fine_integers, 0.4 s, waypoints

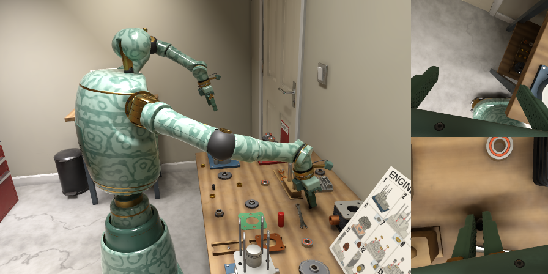R 560 -546 26, 27 -6 -96, -21 -98 0, 10. L 549 234 199, 26 -6 -96, -20 -98 0, 110. Base. Camera -164 -1302 691, 37 85 -37, 91 -42 -6
55963,-54572,2615,30634,-3297,4318,1046,54925,23411,19927,30656,-3088,4202,11000,0,0,0

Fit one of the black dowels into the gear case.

55943,-52302,15268,30348,-4577,4256,0,54933,23429,19927,30651,-3088,4209,11000,3,-12,-2
